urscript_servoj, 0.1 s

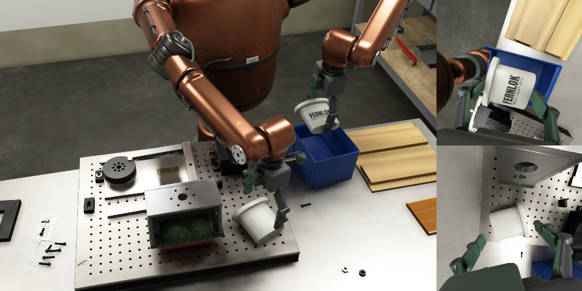R joints 99 20 -111 32 -53 82 -86, 702 -42 89, -6 -3 -100, -93 -37 7, 122. L joints 120 69 -125 111 -59 64 -39, 428 213 142, -13 -2 -99, 99 11 -13, 100. Torso joints 470. Camera 1491 -318 1061, -73 15 -67, 21 98 -1
servoj([1.7326, 0.3573, -1.9311, 0.5670, -0.9262, 1.4336, -1.5065]) # right
rq_move(30) # right
servoj([2.1013, 1.1992, -2.1822, 1.9426, -1.0227, 1.1222, -0.6773]) # left
rq_move(70) # left
set_torso([0.470])

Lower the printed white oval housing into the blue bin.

servoj([1.7298, 0.3606, -1.9305, 0.5755, -0.9289, 1.4252, -1.5029]) # right
servoj([2.0777, 1.2034, -2.1896, 1.9424, -1.0448, 1.1100, -0.6796]) # left
rq_move(96) # left
